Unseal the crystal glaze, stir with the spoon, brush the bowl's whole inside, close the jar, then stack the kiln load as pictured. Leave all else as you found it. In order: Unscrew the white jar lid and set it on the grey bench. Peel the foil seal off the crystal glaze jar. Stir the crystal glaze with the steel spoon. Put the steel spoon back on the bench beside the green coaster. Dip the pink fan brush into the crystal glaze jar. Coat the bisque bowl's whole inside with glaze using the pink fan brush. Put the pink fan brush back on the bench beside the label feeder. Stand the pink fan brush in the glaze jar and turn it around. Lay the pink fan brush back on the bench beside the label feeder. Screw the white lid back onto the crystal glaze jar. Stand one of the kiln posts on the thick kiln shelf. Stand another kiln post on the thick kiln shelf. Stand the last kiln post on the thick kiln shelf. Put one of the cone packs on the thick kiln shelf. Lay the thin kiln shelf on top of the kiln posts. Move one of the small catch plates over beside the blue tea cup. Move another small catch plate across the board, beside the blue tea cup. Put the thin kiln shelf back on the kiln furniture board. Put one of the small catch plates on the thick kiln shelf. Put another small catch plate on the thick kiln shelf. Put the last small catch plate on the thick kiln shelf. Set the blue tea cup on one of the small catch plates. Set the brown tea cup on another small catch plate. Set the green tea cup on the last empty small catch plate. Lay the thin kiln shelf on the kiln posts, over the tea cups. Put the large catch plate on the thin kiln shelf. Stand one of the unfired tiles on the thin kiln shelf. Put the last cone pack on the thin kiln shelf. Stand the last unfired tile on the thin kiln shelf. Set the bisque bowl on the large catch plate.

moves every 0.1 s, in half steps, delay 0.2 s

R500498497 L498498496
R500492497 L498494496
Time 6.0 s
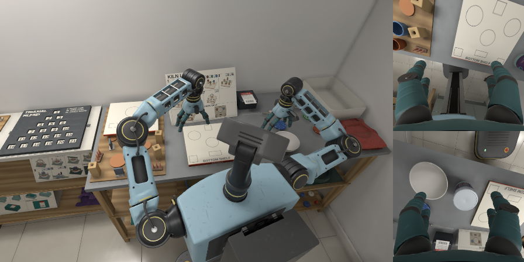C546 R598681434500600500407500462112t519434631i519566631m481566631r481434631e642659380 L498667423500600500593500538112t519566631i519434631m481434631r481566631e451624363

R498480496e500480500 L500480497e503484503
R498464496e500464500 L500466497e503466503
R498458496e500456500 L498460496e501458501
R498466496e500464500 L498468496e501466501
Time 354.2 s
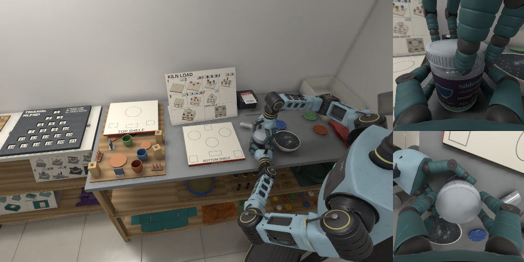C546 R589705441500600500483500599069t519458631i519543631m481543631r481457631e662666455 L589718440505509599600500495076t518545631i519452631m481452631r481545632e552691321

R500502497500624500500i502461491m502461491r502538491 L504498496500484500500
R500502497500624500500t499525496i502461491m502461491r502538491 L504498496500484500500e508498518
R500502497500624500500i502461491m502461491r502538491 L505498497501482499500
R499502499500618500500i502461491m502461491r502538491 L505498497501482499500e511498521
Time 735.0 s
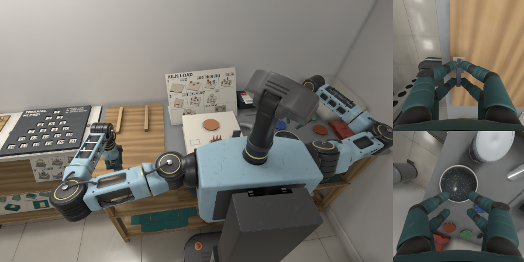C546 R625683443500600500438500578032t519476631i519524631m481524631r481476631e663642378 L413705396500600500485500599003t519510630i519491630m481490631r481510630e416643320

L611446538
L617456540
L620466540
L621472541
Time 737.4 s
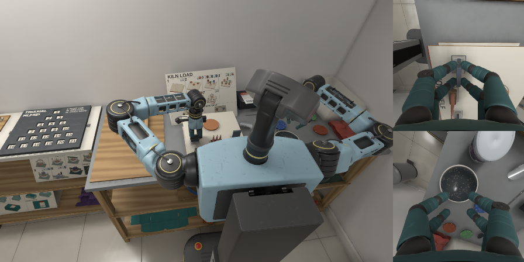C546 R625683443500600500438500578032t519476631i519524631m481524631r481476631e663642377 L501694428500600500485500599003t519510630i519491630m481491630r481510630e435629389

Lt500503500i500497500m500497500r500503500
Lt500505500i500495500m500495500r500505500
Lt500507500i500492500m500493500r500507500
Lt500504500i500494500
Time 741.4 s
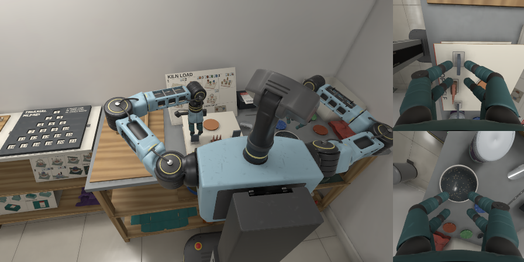C546 R625683443500600500438500578032t519476631i519524631m481524631r481476631e663642377 L500684428500600500485500599019t519518631i519482631m481482631r481518631e435626388

hold
Rt500499500i500501500m500501500r500499500
Rt500485503i500515503m500515503r500485503
Rt500463500i500540499m500540499r500463500
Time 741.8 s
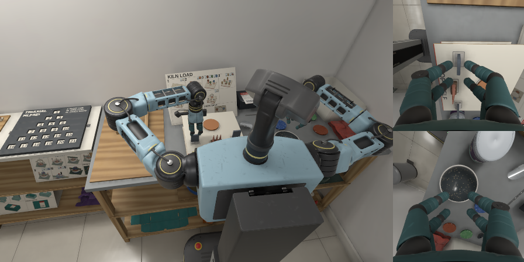C546 R625683443500600500438500578032t519476631i519524631m481524631r481476631e663642377 L500684428500600500485500599019t519518631i519482631m481482631r481518631e435626388

Rt500446491i500558489m500560488r500445491
Rt500447481i500555481m500557480r500442479
Rt500463481i500538481m500539480r500459480
Rt500481487i500521486
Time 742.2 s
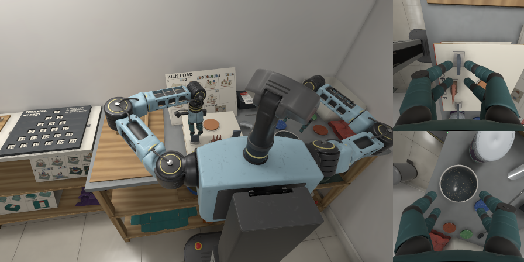C546 R625683443500600500438500578112t519433630i519565630m481566630r481437631e663642377 L500684428500600500485500599019t519518631i519482631m481482631r481518631e435626388

hold
hold
Ri500501499
R499510499t500501500i500499501m500499501r500501501 L484498491
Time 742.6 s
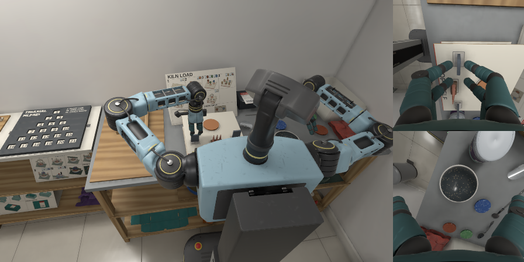C546 R625683443500600500438500578112t519406613i519594613m481594614r481406613e663642377 L500684428500600500485500599019t519518631i519482631m481482631r481518631e435626388

R500542497t500503503i500495505m500495505r500505505 L442492475
R498574496t500501500i500499501m500499501r500501501 L398488455
R497594495t500503503i500494505m500494505r500506505 L371484443
R497588495t500506505i500490507m500490507r500510507 L364484440
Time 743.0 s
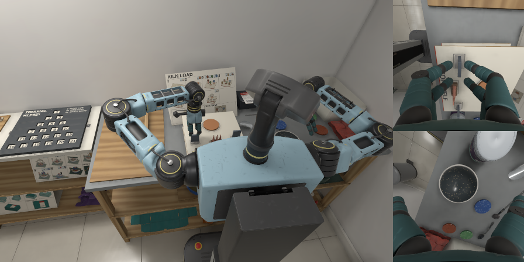C546 R626688443500600500438500578112t519407614i519593615m481592615r481408615e663643377 L495684426500600500485500599019t519518631i519482631m481482631r481518631e428627381

R498558496t499500500i500501498m500502498r500498498 L364484440
Rt499500500i500502498m500502498r500498498 L365484441
Rt500497497i500506495m500506495r500494495 L365484441
L365484438
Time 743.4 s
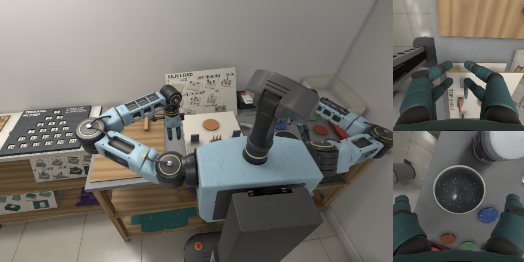C546 R625702442500600500438500578112t518410617i519588618m481588618r481412619e663645376 L471681415501600501485499599019t519518631i519482631m481482631r481518631e415632357

L365484438
L378486444
L422492465
L465496482
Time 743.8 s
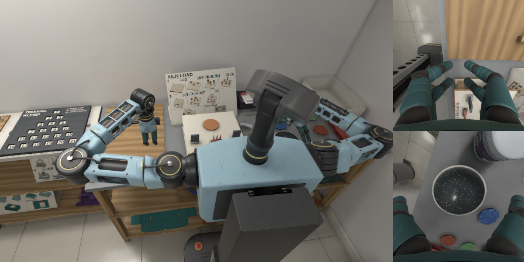C546 R625702442500600500438500578112t519408615i519592615m481592615r481408615e663645376 L444677404501600501485499599019t519518631i519482631m481482631r481518631e413638334

hold
hold
hold
L500500497
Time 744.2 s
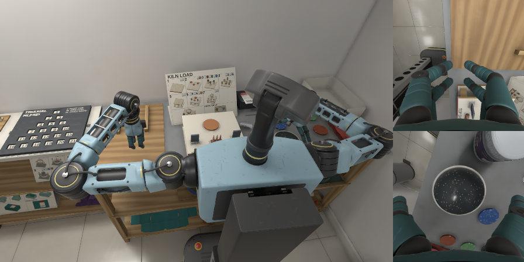C546 R625702443500600500438500578112t519408615i519592615m481592615r481408615e663645376 L439677402500600500485500599019t519518631i519482631m481482631r481518631e414638331

hold
hold
hold
hold
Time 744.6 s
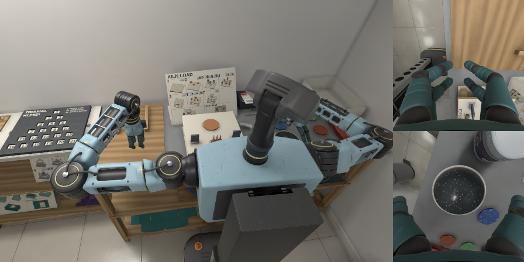C546 R625702442500600500438500578112t519408615i519592615m481592615r481408615e663645376 L439677402500600500485500599019t519518631i519482631m481482631r481518631e414638331

hold
hold
hold
R500524500
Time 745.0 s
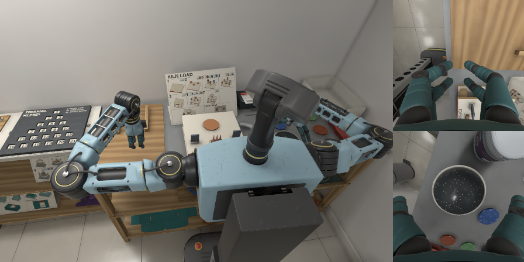C546 R625702442500600500438500578112t519408615i519592615m481592615r481408615e663645376 L439677402500600500485500599019t519518631i519482631m481482631r481518631e414638331

R499548501
R499564501
R500564500
R501554499
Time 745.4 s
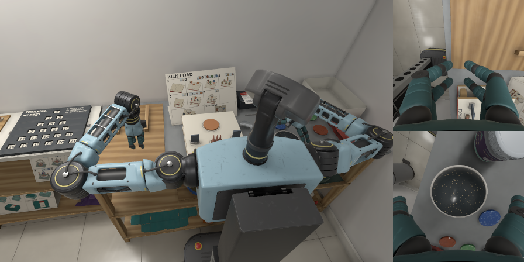C546 R625709443500600500438500578112t519408615i519592615m481592615r481408615e663647377 L439677402500600500485500599019t519518631i519482631m481482631r481518631e414638331

R500540497
R501522499
hold
hold
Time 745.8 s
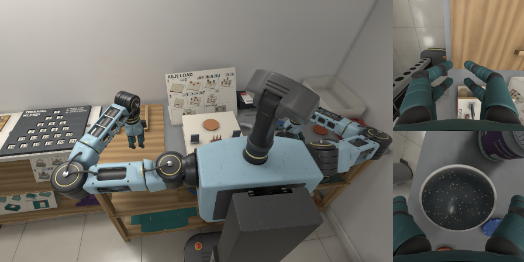C546 R625717443500600500438500578112t519408615i519592615m481592615r481408615e662649377 L439677402500600500485500599019t519518631i519482631m481482631r481518631e414638331

hold
Rt500505504i500496503m500496503r500503502
Rt500506504m500495503
Ri500496503r500504502
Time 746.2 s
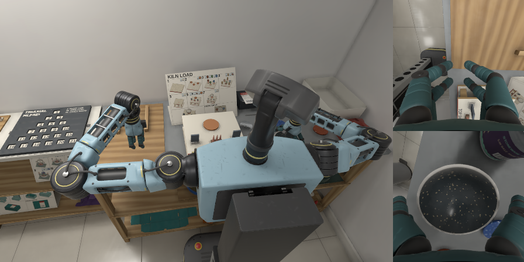C546 R625718443500600500438500578112t519409616i519592615m481592615r481408615e662649377 L439677402500600500485500599019t519518631i519482631m481482631r481518631e414638331

Rt500504502i500496502m500495502r500504502
Rt500505502i500496502m500494503r500505502
Rt500505503i500496502m500494503r500506503
Rt500505504i500495503m500495504r500505504
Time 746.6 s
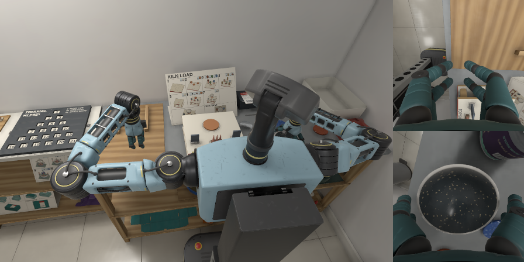C546 R625717443500600500438500578112t519415619i519587618m481585619r481413618e662649377 L439677402500600500485500599019t519518631i519482631m481482631r481518631e414638331

Rt500506504i500495503m500494504r500506504
Rt500506504i500495503
Rt500507504i500496503m500494504
Rt500501500i500496503m500495503r500506504
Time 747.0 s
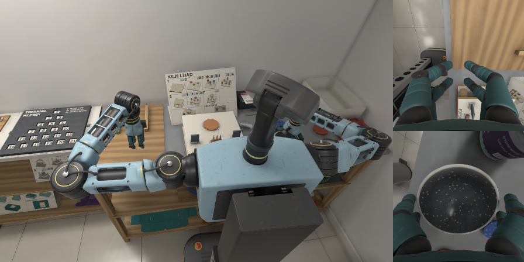C546 R625717443500600500438500578112t519422624i519582621m481578624r481420623e662649377 L439677402500600500485500599019t519518631i519482631m481482631r481518631e414638331

R499500499i500494504m500498501
Ri500494504m500501499r500505503
Rt500499500i500494504r500500499
Rt500501501i500496502m500496502r500506503
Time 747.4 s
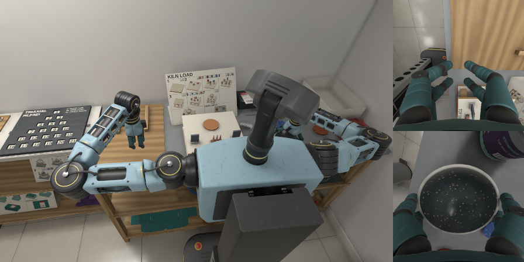C546 R625717443500600500438500578112t519423624i519577625m481576625r481423625e662649377 L439677402500600500485500599019t519518631i519482631m481482631r481518631e414638331

Rt500509504i500482506m500483507r500519507
Rt500518507i500469509m500469510r500533511
Rt500522507i500463509m500465509r500539510
hold
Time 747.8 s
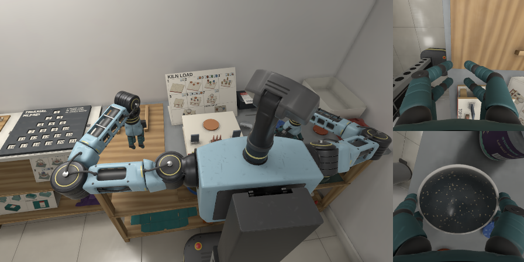C546 R625717443500600500438500578112t519425625i519574626m481574626r481424625e662649377 L439677402500600500485500599019t519518631i519482631m481482631r481518631e414638331

R501494499i500464508m500466508r500538509
R501484499
R501462499i500463508
R500446497
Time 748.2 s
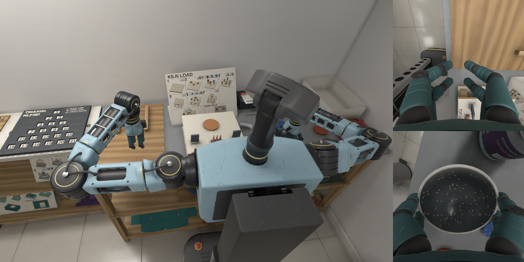C546 R625717443500600500438500578112t519427626i519573627m481573626r481426626e662649377 L439677402500600500485500599019t519518631i519482631m481482631r481518631e414638331

R498452496
hold
hold
hold
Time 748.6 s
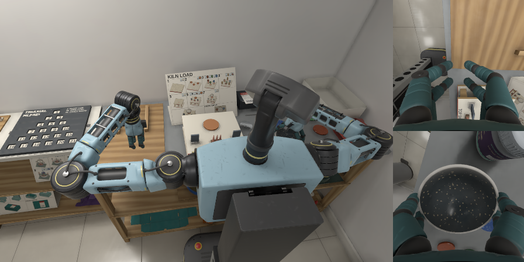C546 R625709443500600500438500578112t519427626i519573627m481573627r481426626e663647377 L439677402500600500485500599019t519518631i519482631m481482631r481518631e414638331

R501498499
hold
hold
hold
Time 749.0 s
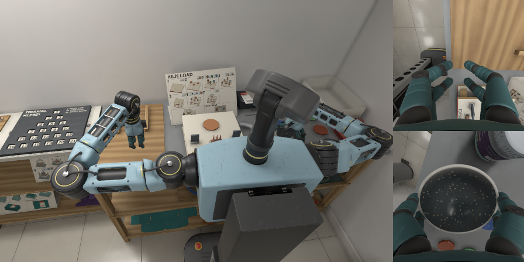C546 R625709443500600500438500578112t519427626i519573627m481573627r481426626e663647377 L440677402500600500485500599019t519518631i519482631m481482631r481518631e414638331

hold
hold
hold
hold
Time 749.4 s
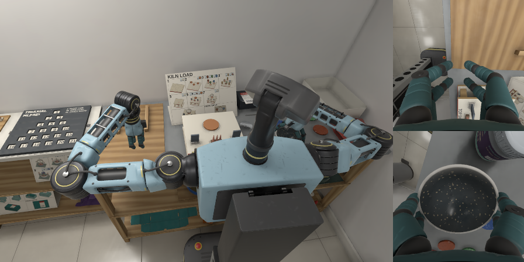C546 R625709443500600500438500578112t519427626i519573627m481573627r481426626e663647377 L439677402500600500485500599019t519518631i519482631m481482631r481518631e414638331

hold
hold
hold
hold
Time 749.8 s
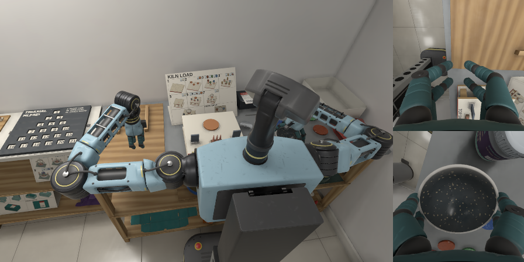C546 R625709443500600500438500578112t519427626i519573627m481573627r481426626e663647377 L439677402500600500485500599019t519518631i519482631m481482631r481518631e414638331

hold
hold
hold
Ri500462508m500467508r500537509
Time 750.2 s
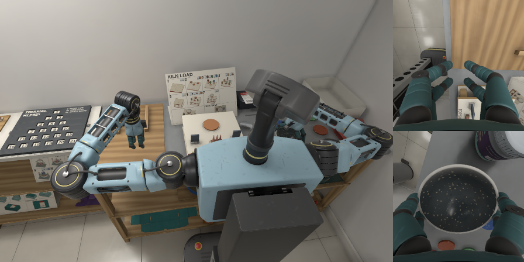C546 R625709443500600500438500578112t519427626i519573627m481573627r481426626e663647377 L439677402500600500485500599019t519518631i519482631m481482631r481518631e414638331

hold
hold
hold
hold
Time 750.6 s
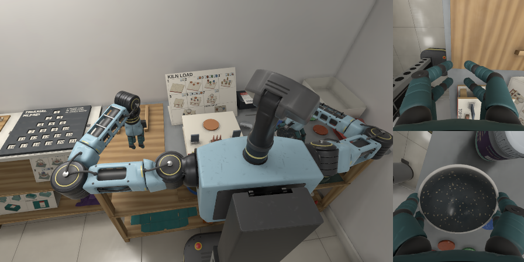C546 R625709443500600500438500578112t519426626i519573627m481573627r481426626e663647377 L439677402500600500485500599019t519518631i519482631m481482631r481518631e414638331

hold
hold
hold
hold
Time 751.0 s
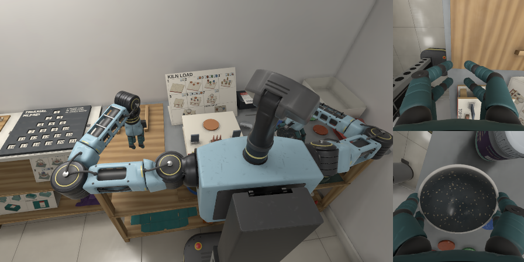C546 R625709443500600500438500578112t519426626i519573627m481573627r481426626e663647377 L439677402500600500485500599019t519518631i519482631m481482631r481518631e414638331

hold
hold
Rt499519506i501461508m501468508r501536509
hold
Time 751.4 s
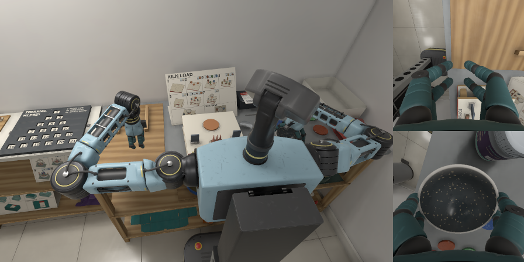C546 R625709443500600500438500578112t519426626i519573627m481573627r481426626e663647377 L439677402500600500485500599019t519518631i519482631m481482631r481518631e414638331

hold
hold
hold
hold
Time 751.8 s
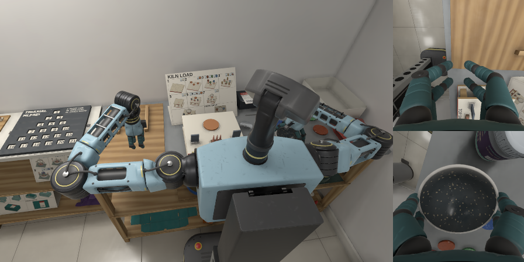C546 R625709443500600500438500578112t519426625i519573627m481573627r481426626e663647377 L439677402500600500485500599019t519518631i519482631m481482631r481518631e414638331

hold
hold
hold
hold
